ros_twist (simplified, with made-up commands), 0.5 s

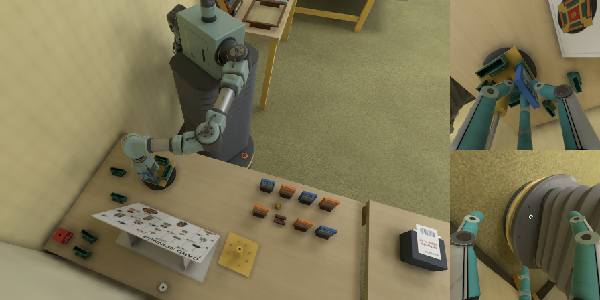R -78 -314 407, -12 48 -87, 42 82 39, 142, tips 0 -82 147, 71 41 147, -71 41 147. L 589 220 863, 2 -5 -100, 85 52 -1, 12, tips 0 16 146, 11 -7 145, -12 -7 145. Base. Camera 633 820 1820, -34 -41 -85, -76 65 -1

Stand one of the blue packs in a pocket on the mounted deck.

right_twist: {linear: {x: 0.000, y: 0.000, z: 0.000}, angular: {x: 0.00, y: 0.00, z: 0.00}}
right_gripper: {position: 0.142}
right_thumb: {thumb_x: 0.000, thumb_y: 0.000, thumb_z: 0.000}
right_index: {index_x: 0.000, index_y: 0.000, index_z: 0.000}
right_middle: {middle_x: 0.000, middle_y: 0.000, middle_z: 0.000}
left_twist: {linear: {x: 0.001, y: -0.004, z: -0.007}, angular: {x: 0.04, y: 0.01, z: -0.01}}
left_gripper: {position: 0.000}
left_thumb: {thumb_x: 0.000, thumb_y: 0.000, thumb_z: 0.000}
left_index: {index_x: 0.000, index_y: 0.000, index_z: 0.000}
left_middle: {middle_x: 0.000, middle_y: 0.000, middle_z: 0.000}
cmd_vel: {linear: {x: 0.000, y: 0.000}, angular: {z: 0.000}}
